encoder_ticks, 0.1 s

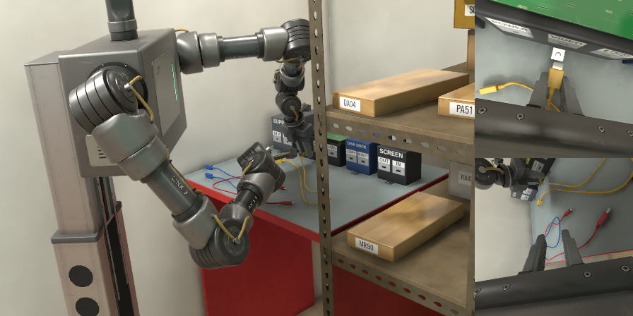R joints 27 -2 -60 104 -43 -38 -80, 342 239 129, 9 90 -43, 47 -42 -77, 26. L joints 93 9 128 101 42 -21 29, 448 586 48, 24 24 -94, 70 -71 0, 20. Torso joints 777. Base. Camera 449 -1301 698, -12 94 -32, 99 10 -9
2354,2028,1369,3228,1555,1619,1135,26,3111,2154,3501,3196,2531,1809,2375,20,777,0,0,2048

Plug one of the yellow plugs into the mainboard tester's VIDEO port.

2354,2028,1369,3228,1555,1619,1135,26,3109,2159,3499,3180,2530,1819,2380,0,777,0,0,2048
